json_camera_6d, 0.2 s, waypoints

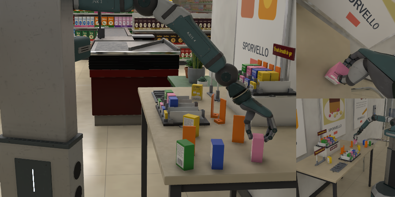R 371 127 1267, 0 97 24, 97 6 -25, 32, tips 15 23 124, 22 69 126, 4 71 125. Base. Camera 1348, 1 -97 -24
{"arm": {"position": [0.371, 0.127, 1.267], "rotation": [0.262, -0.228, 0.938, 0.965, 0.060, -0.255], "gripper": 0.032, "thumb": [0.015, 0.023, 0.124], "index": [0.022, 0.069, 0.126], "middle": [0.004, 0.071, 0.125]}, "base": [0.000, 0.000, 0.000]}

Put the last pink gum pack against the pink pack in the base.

{"arm": {"position": [0.372, 0.103, 1.261], "rotation": [0.261, -0.229, 0.938, 0.965, 0.059, -0.255], "gripper": 0.018, "thumb": [0.015, 0.031, 0.123], "index": [0.021, 0.064, 0.125], "middle": [0.004, 0.068, 0.125]}, "base": [0.000, 0.000, 0.000]}
